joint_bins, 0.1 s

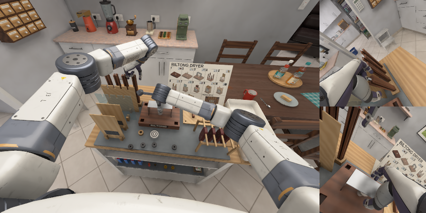R joints 63 8 -78 82 26 -81 75, 605 56 145, 2 2 -100, 100 -3 2, 67, tips 15 6 125, 24 90 126, 6 86 125, -10 40 62, -22 40 55. L joints 90 12 -99 44 65 -103 120, 704 226 257, 0 0 -100, -1 -100 0, 38, tips 15 -10 125, 15 -83 126, 6 -43 74, -10 -40 66, -22 -39 60. Torso joints 864. Base. Head 6 50. Camera 127 8 691, 64 7 -76, 11 -99 0

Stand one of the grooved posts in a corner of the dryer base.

134 129 130 133 134 122 125 179 128 128 128 128 128 128 128 128 128 128 128 128 128 128 128 128 128 128 128 128 128 128 101 128 128 128 128 128 128 128 128 128 128 128 128 128 128 128 129 128 128 128 128 128
